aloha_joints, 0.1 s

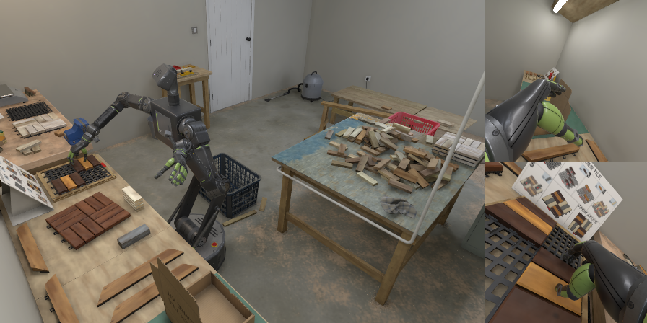R joints 30 84 -57 96 55 -20 33, 470 -480 62, 17 0 -98, 98 0 17, 54, tips 13 13 124, 24 82 126, 7 82 125, -10 40 66, -21 40 59. L joints 8 42 33 143 0 -91 89, 387 503 414, 92 20 -34, 8 -94 -34, 96, tips 15 12 123, 21 -106 124, 4 -106 125, -13 -107 122, -28 -104 102. Torso joints 462. Base. Camera 846 1437 1126, -58 -61 -54, -73 68 1
[0.146, 0.729, 0.575, 2.502, 0.002, -1.584, 1.562, 1.00, 0.015, 0.012, 0.123, 0.021, -0.106, 0.124, 0.004, -0.106, 0.125, -0.013, -0.107, 0.122, -0.028, -0.104, 0.102, 0.526, 1.465, -0.986, 1.675, 0.959, -0.356, 0.584, 0.56, 0.013, 0.013, 0.124, 0.024, 0.082, 0.126, 0.007, 0.082, 0.125, -0.010, 0.040, 0.066, -0.021, 0.040, 0.059, 0.462, 0.000, 0.000, 0.000]

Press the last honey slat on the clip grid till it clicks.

[0.154, 0.734, 0.564, 2.500, -0.002, -1.590, 1.564, 1.00, 0.015, 0.012, 0.123, 0.021, -0.106, 0.124, 0.004, -0.106, 0.125, -0.013, -0.107, 0.122, -0.028, -0.104, 0.102, 0.501, 1.441, -0.994, 1.645, 0.897, -0.315, 0.631, 0.58, 0.018, 0.011, 0.125, 0.024, 0.082, 0.126, 0.007, 0.083, 0.125, -0.010, 0.040, 0.066, -0.021, 0.040, 0.059, 0.462, 0.000, 0.000, 0.000]
